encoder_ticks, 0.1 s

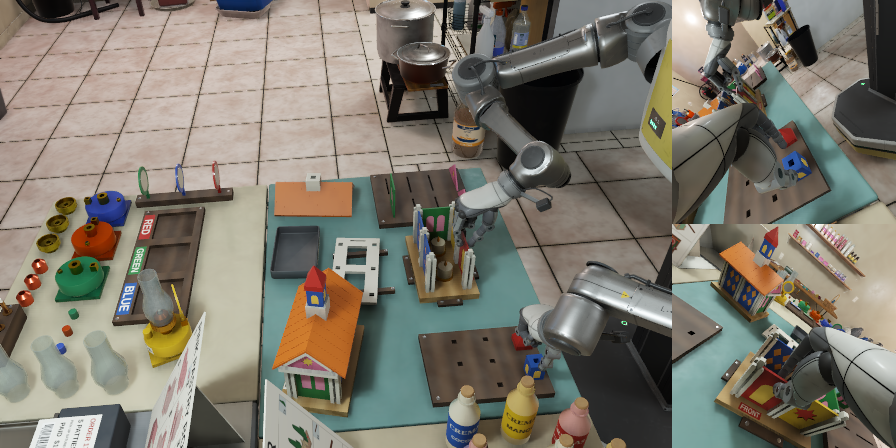R joints 68 28 -91 123 20 -99 112, 536 36 118, 16 0 -99, 99 -1 16, 1, tips 17 39 133, 18 63 135, 7 49 69, -11 46 61. L joints 26 79 -41 122 104 -56 -55, 460 322 78, 0 0 -100, 0 100 0, 22, tips 14 -24 134, 16 -77 135, 7 -47 80, -11 -44 71. Torso joints 710. Base. Camera 843 1014 1008, -2 -77 -64, -100 6 -5
2821,2364,1009,3450,2274,917,3323,1,17,39,133,18,63,135,7,49,69,-11,46,61,2344,2947,1579,3437,3230,1413,1426,22,14,-24,134,16,-77,135,7,-47,80,-11,-44,71,710,0,0,2048

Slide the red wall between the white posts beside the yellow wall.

2836,2375,1033,3472,2301,902,3314,8,16,33,134,17,68,135,7,48,75,-11,43,68,2344,2947,1579,3437,3230,1413,1426,22,15,-24,135,17,-77,135,7,-47,80,-11,-44,71,710,0,0,2048
